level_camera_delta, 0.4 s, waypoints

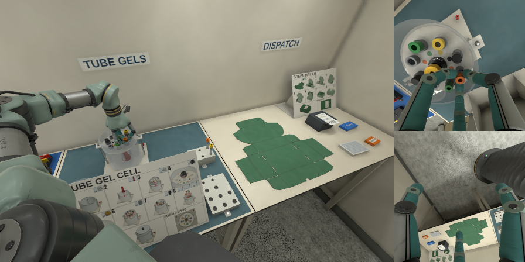R 541 205 -95, 0 100 0, -84 0 54, 142, tips 0 -82 147, 71 41 147, -71 41 147. L -333 519 550, 0 100 0, 95 0 32, 13, tips 0 16 146, 12 -6 146, -12 -6 146. Base. Head 33 40. Camera 1550, 0 65 76, 100 0 0

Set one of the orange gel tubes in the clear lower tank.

R500500500 L500500500500500500506t500503500i502499500m498499500 B500500500
